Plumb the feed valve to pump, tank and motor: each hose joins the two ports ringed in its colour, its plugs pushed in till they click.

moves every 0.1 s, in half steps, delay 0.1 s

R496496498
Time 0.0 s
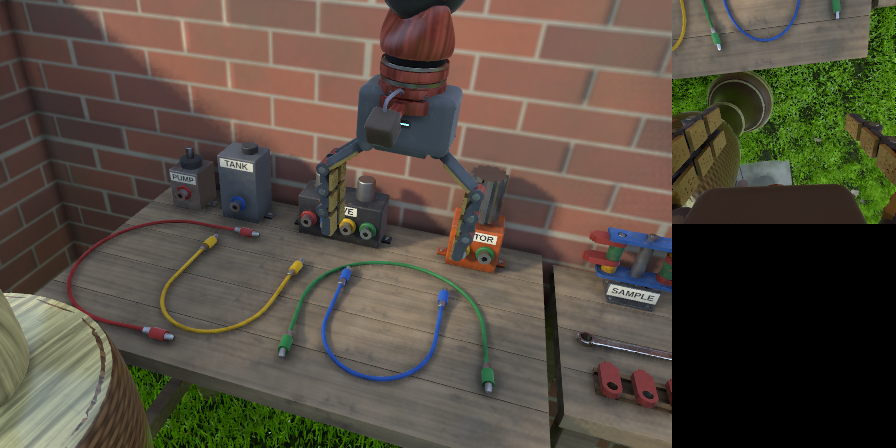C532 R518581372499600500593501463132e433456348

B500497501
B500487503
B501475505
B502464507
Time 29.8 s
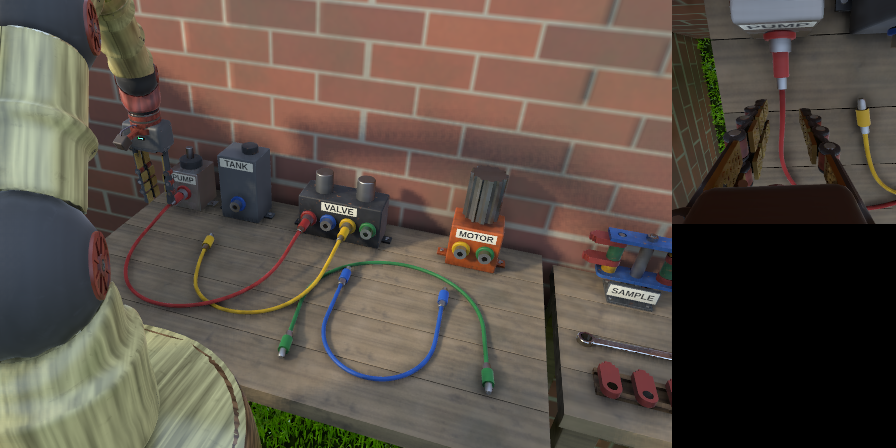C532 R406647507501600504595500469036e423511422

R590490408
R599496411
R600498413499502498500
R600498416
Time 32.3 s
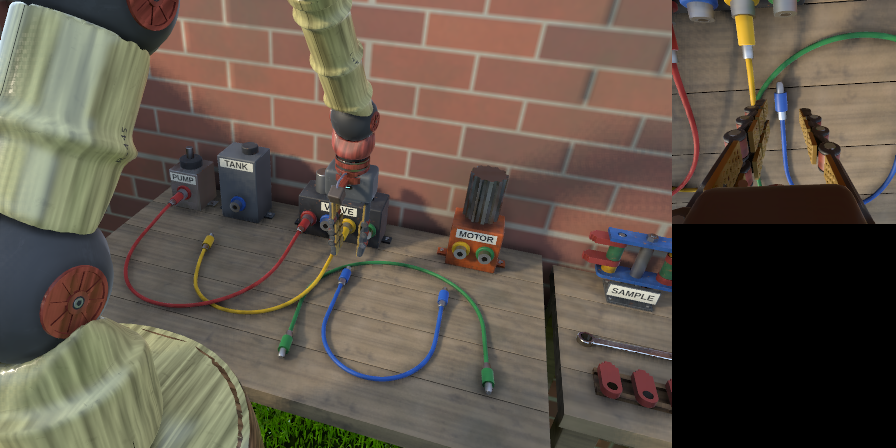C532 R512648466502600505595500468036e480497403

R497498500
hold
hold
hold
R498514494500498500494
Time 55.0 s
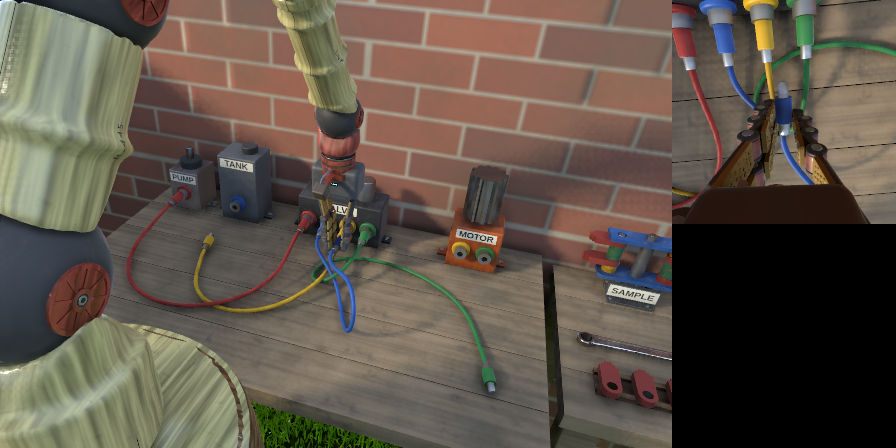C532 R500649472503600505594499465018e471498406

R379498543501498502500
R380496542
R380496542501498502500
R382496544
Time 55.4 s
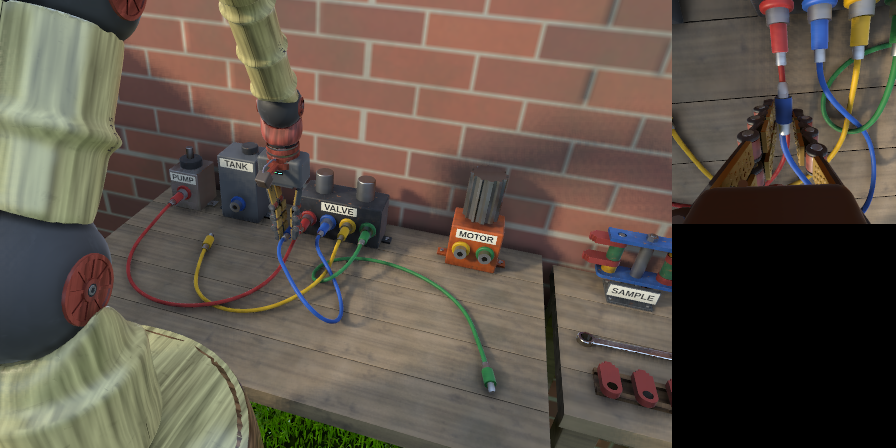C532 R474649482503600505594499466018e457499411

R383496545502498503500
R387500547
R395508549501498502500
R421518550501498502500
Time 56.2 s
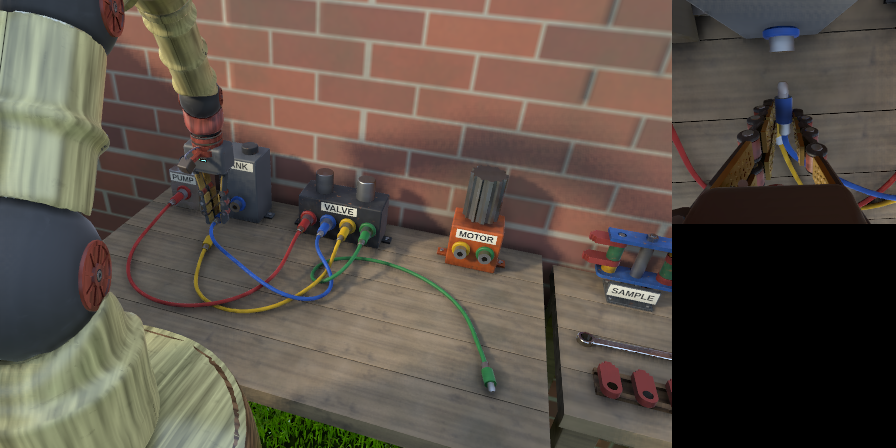C532 R440656503502600505595499468018e440513423

hold
hold
hold
hold
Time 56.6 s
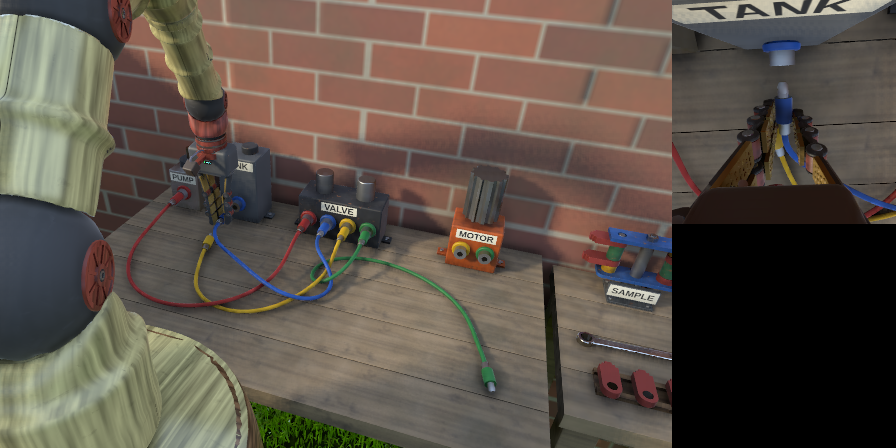C532 R440657504502600506595500468018e440514423

R502498499
R503498498
R505498497
hold
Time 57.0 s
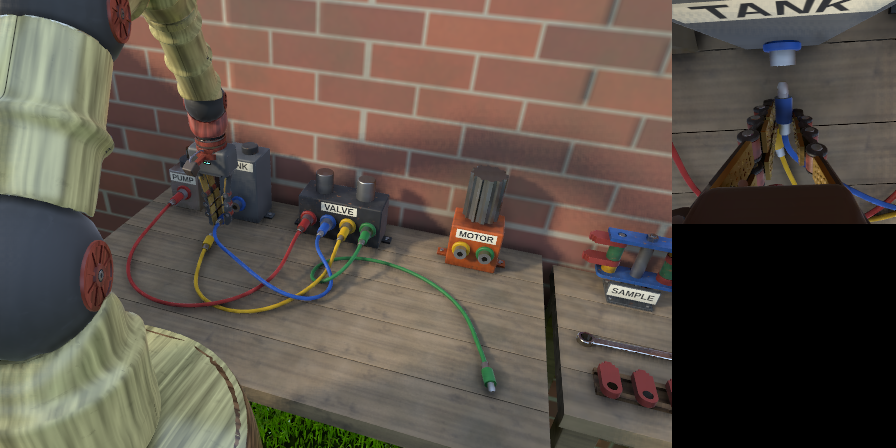C532 R441657504502600506595500468018e441514423

hold
hold
R503494505500498500500
R506494513
R508494514
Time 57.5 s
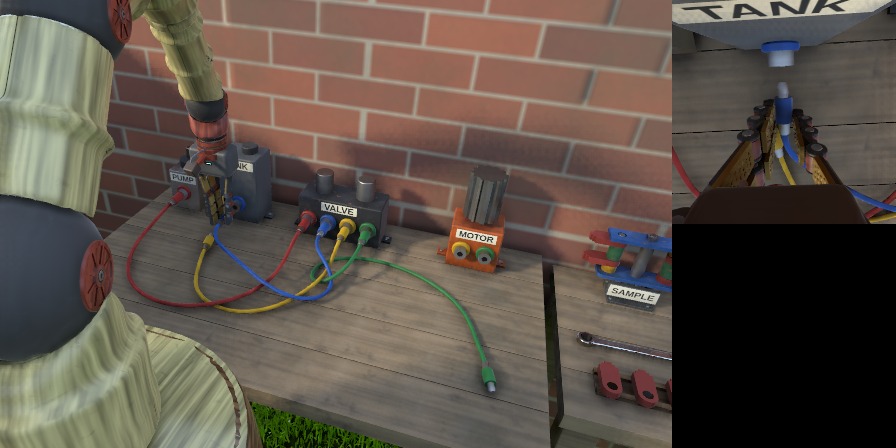C532 R441657505502600506595500469018e441515424

R508494514
R508494514503498500500
R507496517
R510494525503500500500
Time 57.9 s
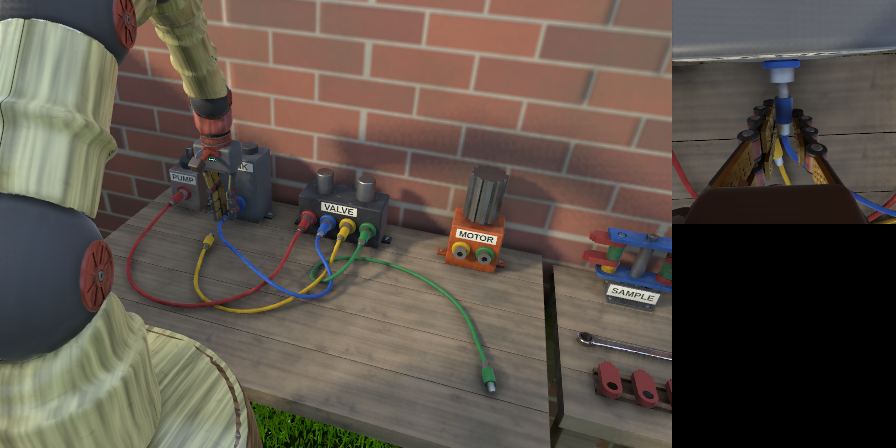C532 R442657508502600506595500469018e442517425

R514492537504502499500
R518492546510502498500
R519492552514500495500
R519492552
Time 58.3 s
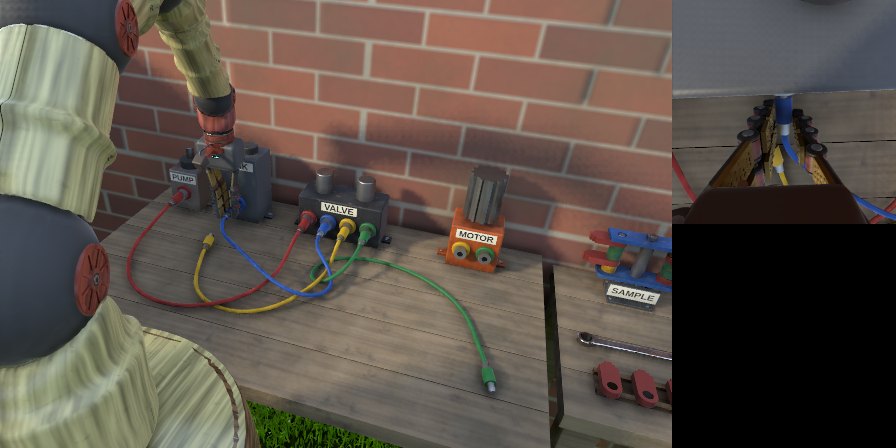C532 R443657512502600506595500469018e442521427

R516492547515502497500
hold
R516492545515502497500
R513492532512502496500
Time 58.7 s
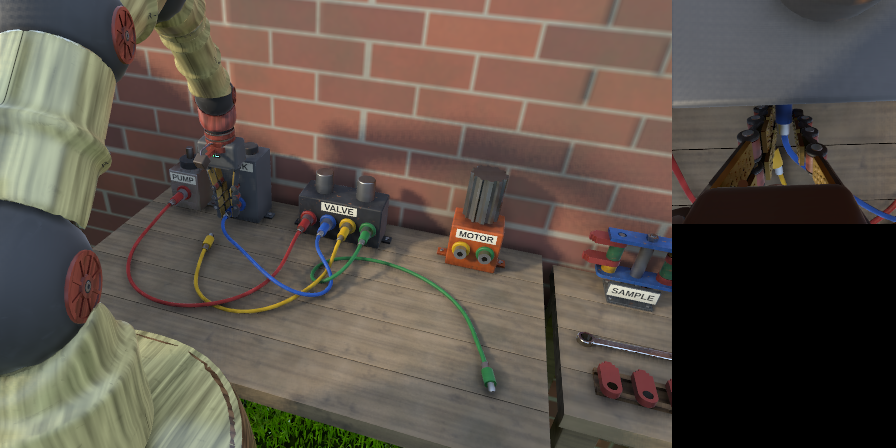C532 R443657512502600505595500470018e443522428

R508492519509502499500
R505494507506502498500
R502496496503502500500
R502496496
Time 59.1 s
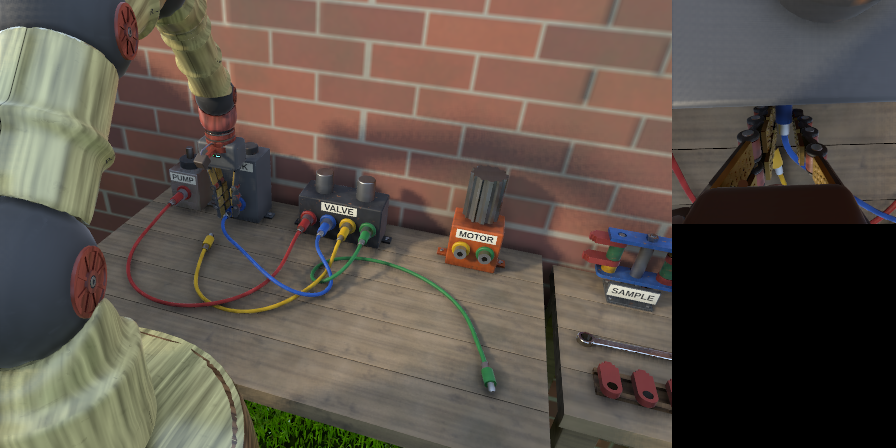C532 R443657512502600505595500470018e443520427

R502496496
hold
hold
R502496496502502499518
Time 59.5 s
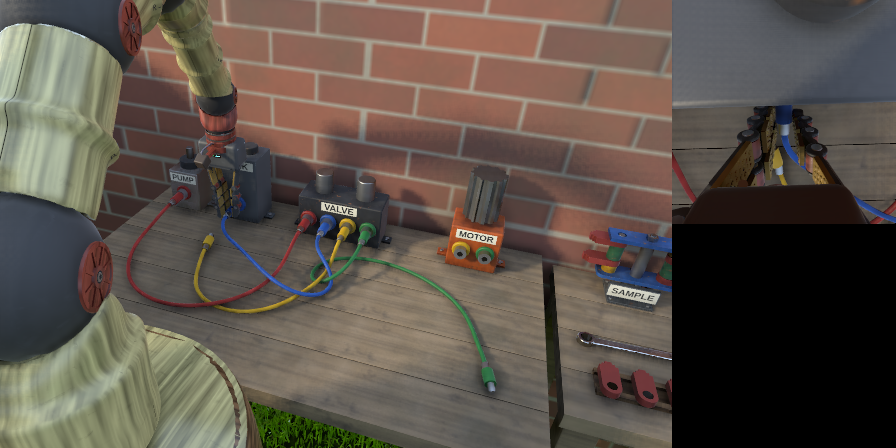C532 R443657512501600506595500470018e443519426

hold
hold
R501496494
hold
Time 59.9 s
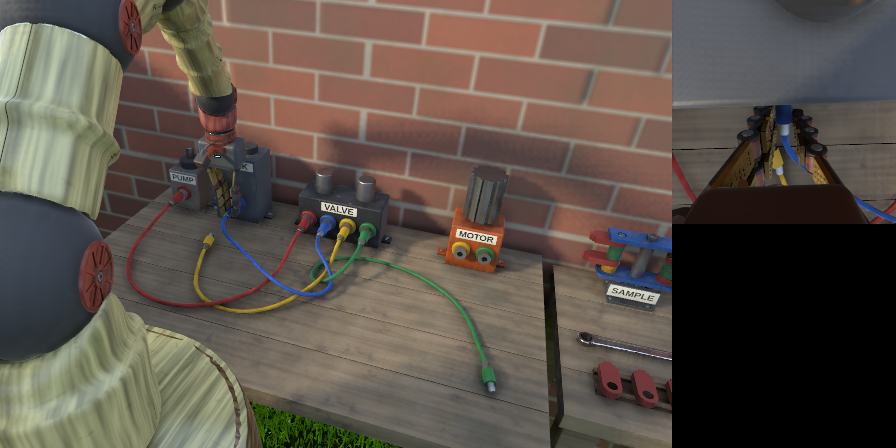C532 R444657512502600506595500469022e442519426

hold
hold
hold
R500488493
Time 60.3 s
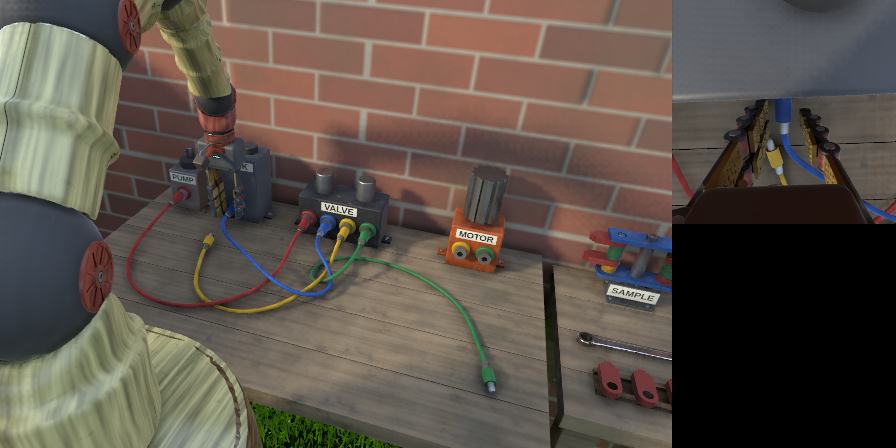C532 R443657511502600506595500469036e442519426

R497472482
R491454470500498500500
R485442454500496500500
R478452447500488500500
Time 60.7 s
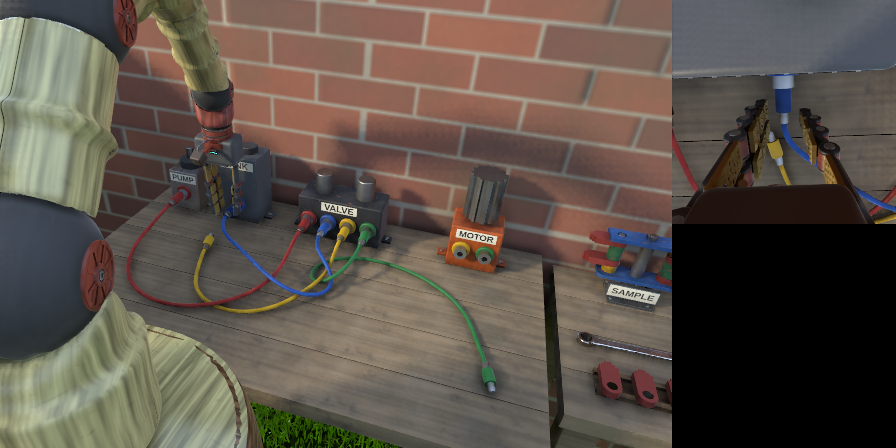C532 R442651507502600506595500470036e441510421

R471478445497476500500
R470504450497470500500
R476514463497474500500
R487508478498484501500
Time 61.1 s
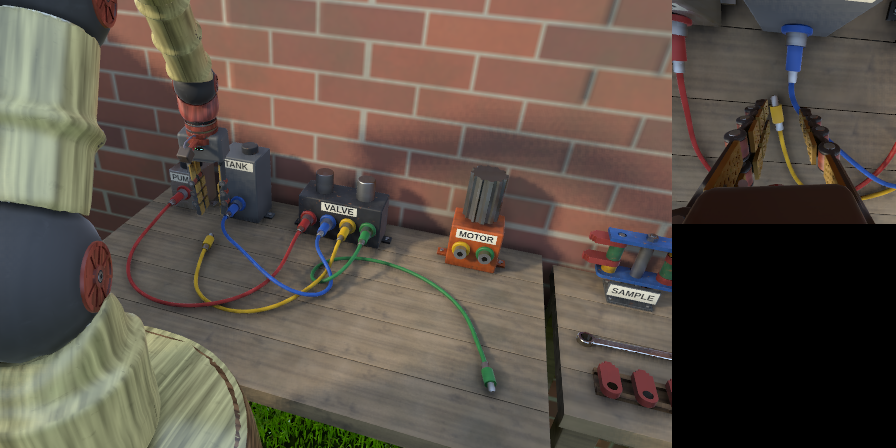C532 R436648497501600506599500487036e438504417

R496502488
hold
R502496496
hold
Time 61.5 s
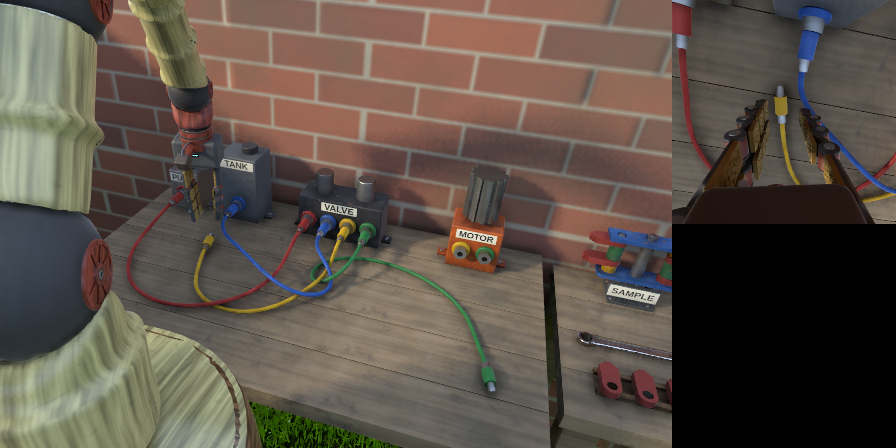C532 R435649495501600506600500491036e438504416

hold
R500496497
R499494496
hold
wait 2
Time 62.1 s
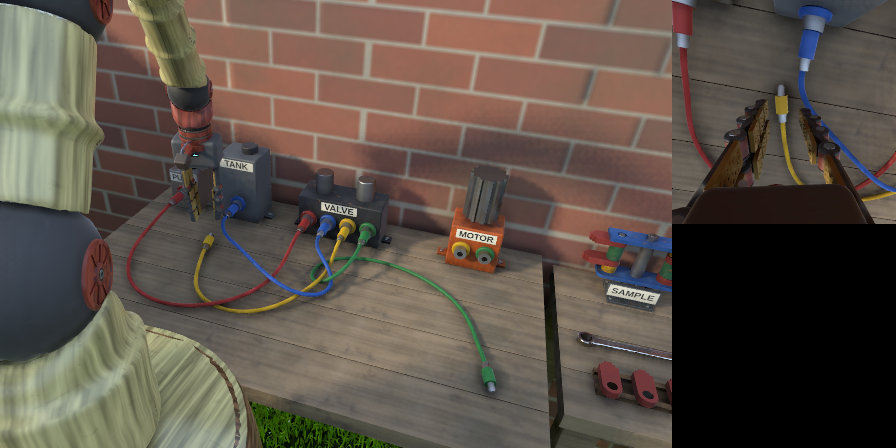C532 R434648495501600505600500491036e438504416

R499514491
R497534485500498500500
R496548481
R497550485500498500500
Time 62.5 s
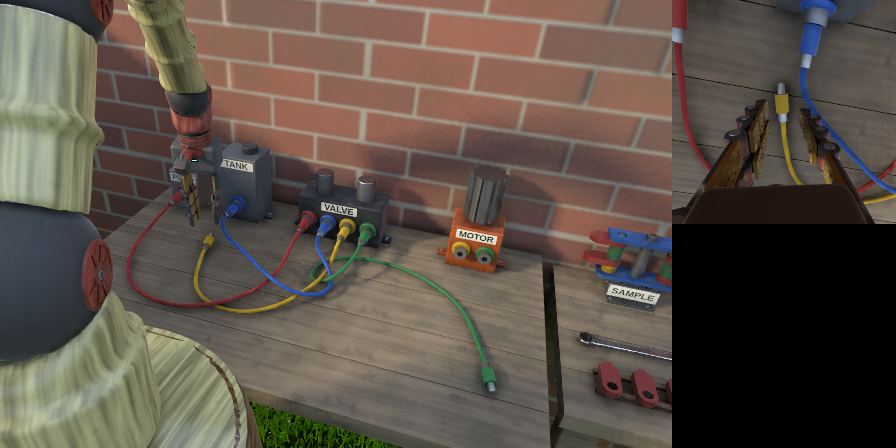C532 R434654493501600505600500492036e437507418

R498546490
R499540491
R500528497
R500520497500500500473
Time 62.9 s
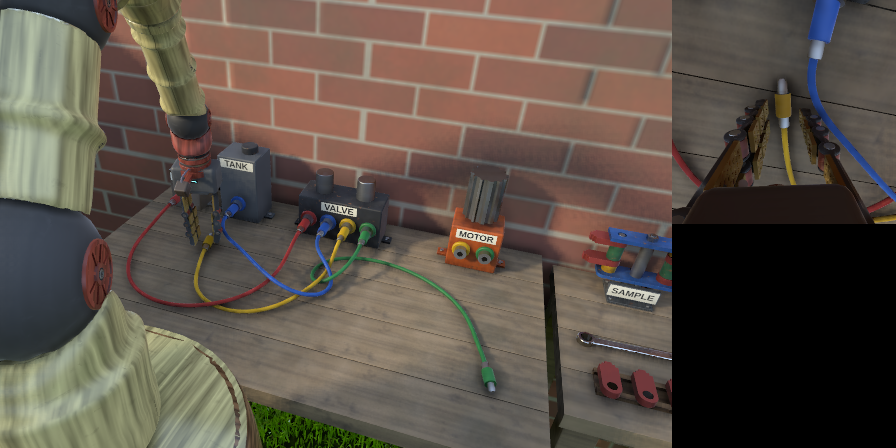C532 R433664491501600505600500492036e437513421

R502510499
hold
R500498497
hold
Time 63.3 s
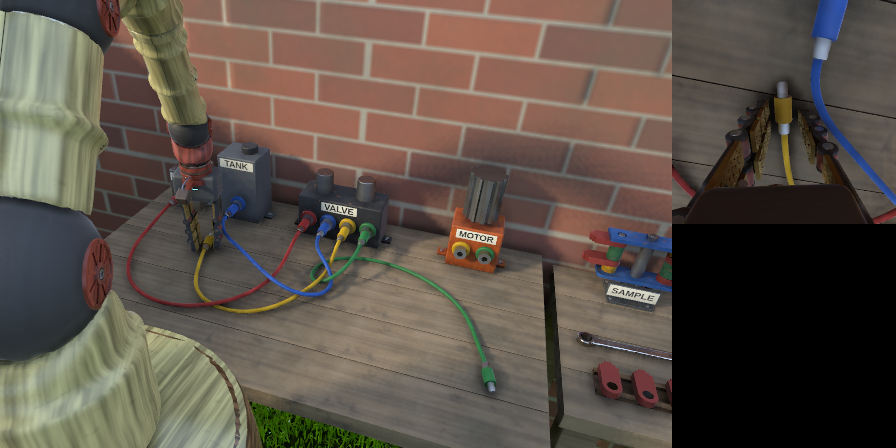C532 R433666492501600505600500492027e437515422

hold
hold
hold
hold
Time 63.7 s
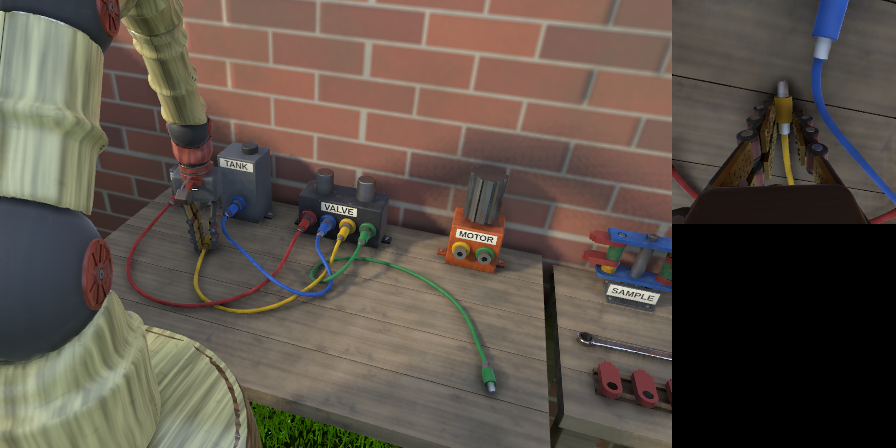C532 R433666492501600505600500492019e437515422

R500474497
R502448496
R514424495
R531418488
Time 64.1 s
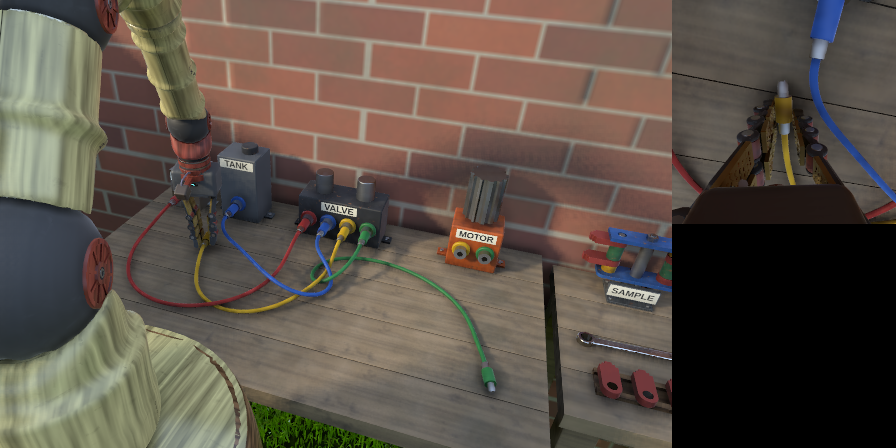C532 R433660492501600505600500492018e437508418

R570436478500504500500
R608462466500506500500
R629484461498506501500
R632490462500506500500
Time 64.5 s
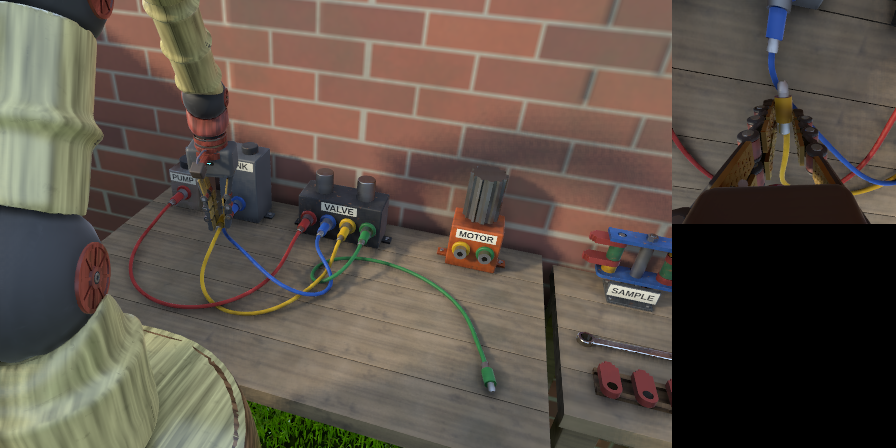C532 R450649486500600506599500490018e449500412

R629496461499506498500
R626496461499506498500
R628498460499506498500
R630498458500506497500
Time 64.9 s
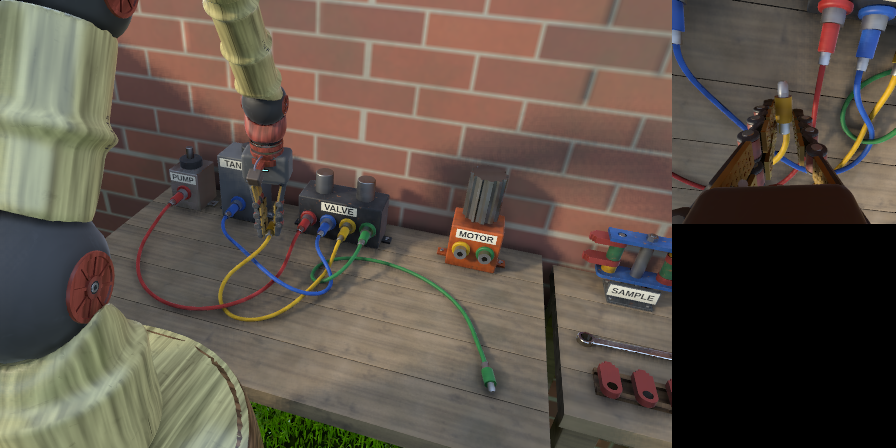C532 R477648479500600505599501485018e464498408

R631498460500506497500
R629496461500506497500
R629496461499506498500
R629496461499506498500
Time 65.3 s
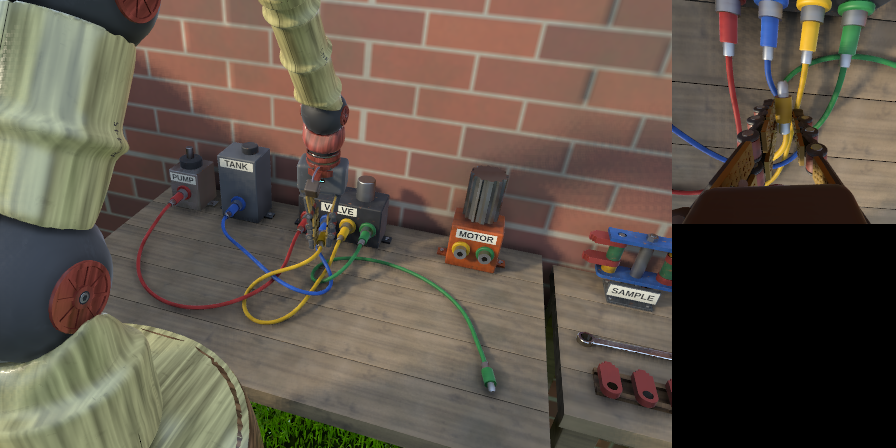C532 R505648470500600505598501481018e478499403

R629496461500506497500
R629496461500506497500
R629496461500508497500
R627498462499508498500
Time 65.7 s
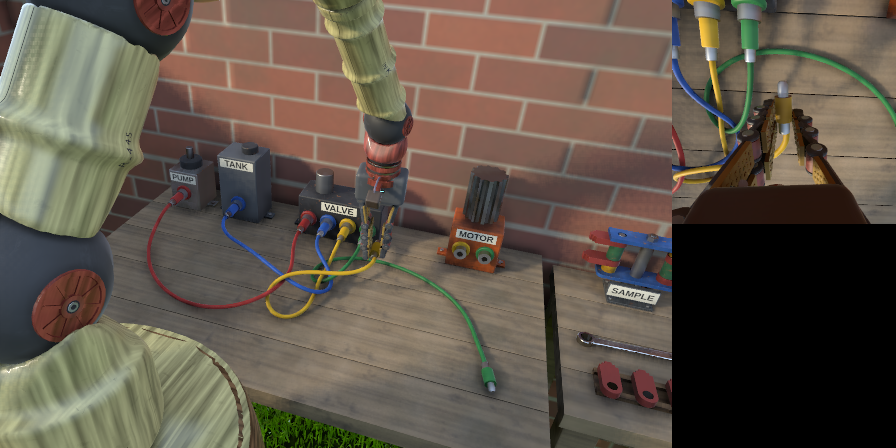C532 R533648462501600505597501476018e493502398

R625500466499506498500
R621506474500506497500
R604516491500506497500
R577526509500504497500
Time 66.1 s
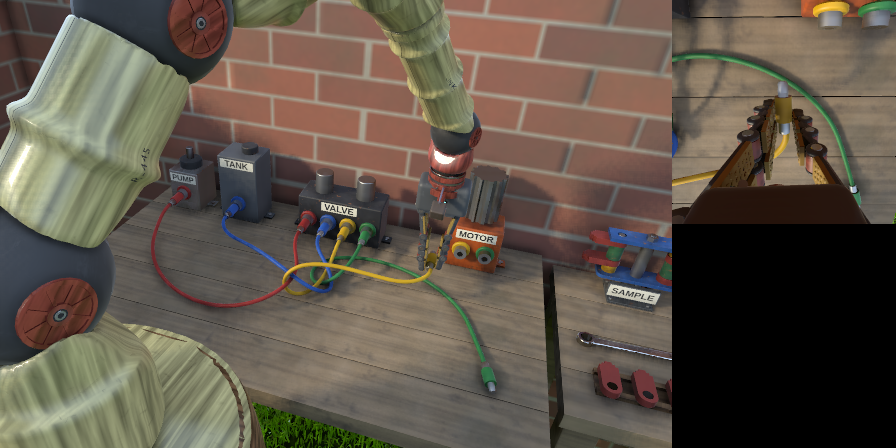C532 R559650456501600505596501471018e507511395

R543528524500504497500
R517524527
R503512518
hold
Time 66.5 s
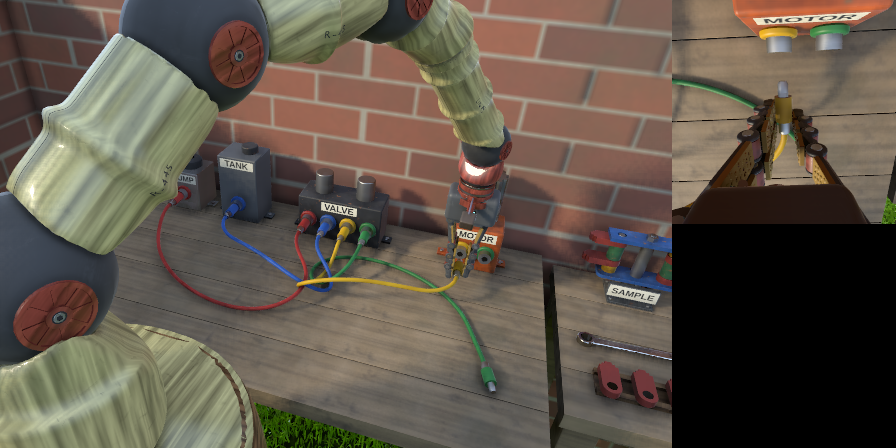C532 R568657461501600505595500469018e511519398

hold
hold
hold
hold
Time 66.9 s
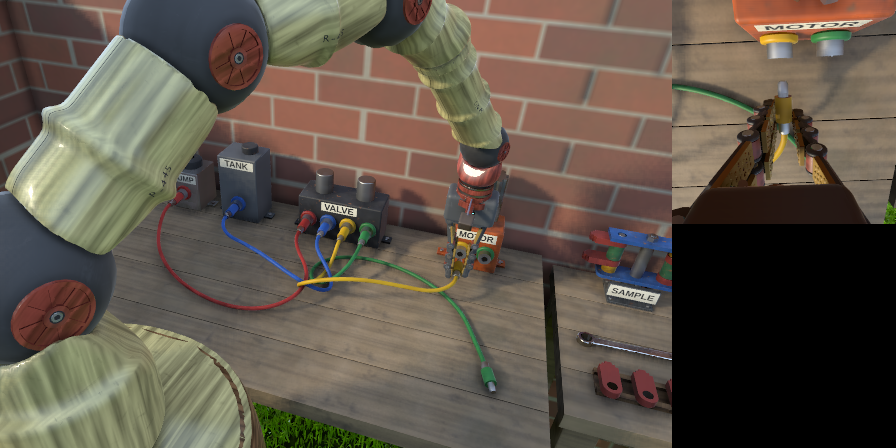C532 R569656461502600506595500469018e511519398

R496496501
R494496502
hold
hold
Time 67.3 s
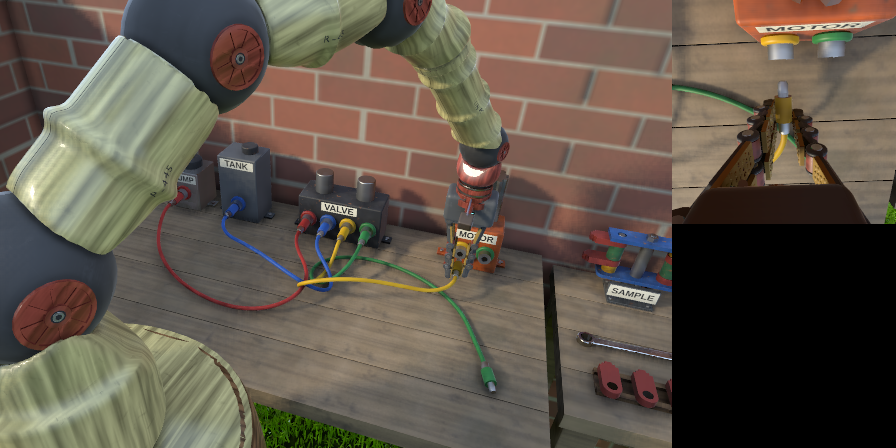C532 R568657461502600505595500469018e510519398

hold
R501496509
R503496518
R505496521
